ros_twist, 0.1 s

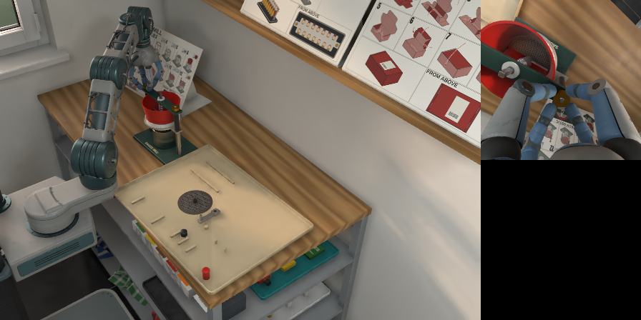R 574 307 229, 0 0 -100, 19 98 0, 28, tips 0 -23 158, 24 0 157, 0 23 157, -24 0 157. Base. Camera -183 -1283 1263, 47 62 -63, 80 -60 1

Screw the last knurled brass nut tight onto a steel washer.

twist: {linear: {x: 0.000, y: 0.000, z: 0.000}, angular: {x: 0.00, y: 0.01, z: -0.38}}
gripper: {position: 0.020}
thumb: {thumb_x: 0.000, thumb_y: 0.044, thumb_z: 0.001}
index: {index_x: 0.035, index_y: 0.000, index_z: 0.003}
middle: {middle_x: 0.000, middle_y: -0.028, middle_z: 0.001}
ring: {ring_x: 0.033, ring_y: 0.000, ring_z: 0.000}
cmd_vel: {linear: {x: 0.000, y: 0.000}, angular: {z: 0.00}}
